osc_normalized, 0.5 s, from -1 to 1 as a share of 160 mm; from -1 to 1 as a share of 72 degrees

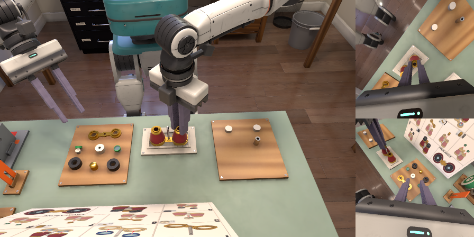R 464 -209 117, 49 38 -79, 62 -79 0, 35. L 504 57 68, 0 0 -100, 73 69 0, 18. Base. Camera 890 24 559, -64 5 -76, 11 99 -3

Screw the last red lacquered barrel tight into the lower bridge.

[0.000, 0.000, 0.000, 0.000, 0.000, 0.000, 0.45, 0.000, 0.000, 0.000, 0.000, 0.000, 0.083, 0.49, 0.000, 0.000, 0.000]
